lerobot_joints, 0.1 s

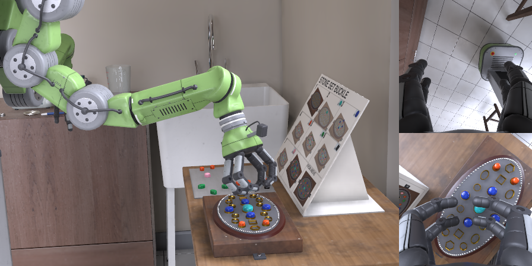R joints 37 -25 66 64 132 102 -84, 403 -523 75, 10 -42 -90, -97 -24 1, 21, tips 18 -19 131, 18 18 131, -18 19 130, -18 -19 130. L joints 49 -37 64 87 62 -151 103, 277 427 87, 0 0 -100, 0 -100 0, 126, tips 18 74 147, 18 -74 147, -18 -74 147, -18 74 147. Torso joints 770. Base. Camera -367 -1688 541, 46 86 -23, 87 -48 -4
{"right_j1.pos": 36.6, "right_j2.pos": -25.1, "right_j3.pos": 65.8, "right_j4.pos": 63.9, "right_j5.pos": 132.0, "right_j6.pos": 102.4, "right_j7.pos": -84.1, "right_grip.pos": 17, "right_thumb_x.pos": 18.4, "right_thumb_y.pos": -18.8, "right_thumb_z.pos": 130.5, "right_index_x.pos": 18.4, "right_index_y.pos": 18.4, "right_index_z.pos": 130.5, "right_middle_x.pos": -18.4, "right_middle_y.pos": 18.6, "right_middle_z.pos": 130.5, "right_ring_x.pos": -18.4, "right_ring_y.pos": -18.6, "right_ring_z.pos": 130.5, "left_j1.pos": 49.3, "left_j2.pos": -36.8, "left_j3.pos": 63.7, "left_j4.pos": 86.9, "left_j5.pos": 62.3, "left_j6.pos": -150.8, "left_j7.pos": 103.1, "left_grip.pos": 100, "left_thumb_x.pos": 18.4, "left_thumb_y.pos": 74.0, "left_thumb_z.pos": 146.6, "left_index_x.pos": 18.4, "left_index_y.pos": -74.1, "left_index_z.pos": 146.5, "left_middle_x.pos": -18.4, "left_middle_y.pos": -74.1, "left_middle_z.pos": 146.5, "left_ring_x.pos": -18.4, "left_ring_y.pos": 74.1, "left_ring_z.pos": 146.5, "t1.pos": 770.0, "forward.pos": 0.0, "left.pos": 0.0, "turn_left.pos": 0.0}

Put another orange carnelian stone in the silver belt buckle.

{"right_j1.pos": 28.9, "right_j2.pos": -23.7, "right_j3.pos": 65.4, "right_j4.pos": 63.0, "right_j5.pos": 129.3, "right_j6.pos": 105.0, "right_j7.pos": -79.0, "right_grip.pos": 17, "right_thumb_x.pos": 18.4, "right_thumb_y.pos": -19.5, "right_thumb_z.pos": 130.7, "right_index_x.pos": 18.4, "right_index_y.pos": 18.9, "right_index_z.pos": 130.4, "right_middle_x.pos": -18.4, "right_middle_y.pos": 18.8, "right_middle_z.pos": 130.4, "right_ring_x.pos": -18.4, "right_ring_y.pos": -18.8, "right_ring_z.pos": 130.4, "left_j1.pos": 49.3, "left_j2.pos": -36.7, "left_j3.pos": 63.7, "left_j4.pos": 86.8, "left_j5.pos": 62.4, "left_j6.pos": -150.7, "left_j7.pos": 103.0, "left_grip.pos": 100, "left_thumb_x.pos": 18.4, "left_thumb_y.pos": 74.0, "left_thumb_z.pos": 146.6, "left_index_x.pos": 18.4, "left_index_y.pos": -74.1, "left_index_z.pos": 146.5, "left_middle_x.pos": -18.4, "left_middle_y.pos": -74.1, "left_middle_z.pos": 146.5, "left_ring_x.pos": -18.4, "left_ring_y.pos": 74.1, "left_ring_z.pos": 146.5, "t1.pos": 770.1, "forward.pos": 0.1, "left.pos": -0.4, "turn_left.pos": 0.0}
